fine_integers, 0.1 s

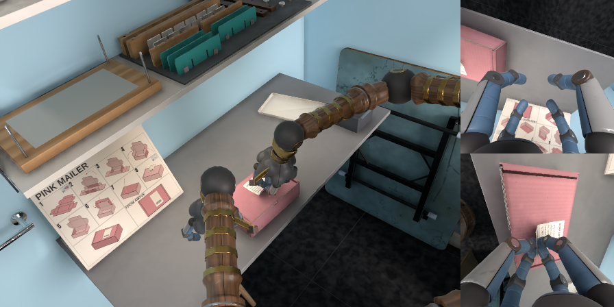R 742 -6 1006, 34 -6 -94, 55 -80 25, 2, tips 0 -11 179, 12 0 179, 1 11 179, -10 0 180. L 751 268 1056, 31 -5 -95, -79 55 -28, 68, tips 0 43 179, 44 0 179, 0 -44 179, -44 0 179. Base. Camera 226 671 1940, 52 -53 -67, -78 -61 -13
74238,-603,100634,27977,9184,4567,222,0,-1090,17920,1211,-20,17941,134,1092,17894,-1001,29,17975,75144,26827,105648,-13542,25417,-2810,6765,0,4343,17895,4376,-16,17910,-24,-4382,17886,-4353,-23,17906,0,0,0

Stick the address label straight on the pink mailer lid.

74116,-319,100255,28048,8854,4512,0,0,-288,17481,385,-24,17526,108,-109,17165,308,31,17245,75153,26845,105634,-13541,25418,-2806,6773,0,4353,17894,4341,-16,17903,-27,-4394,17881,-4360,-23,17900,-5,6,3
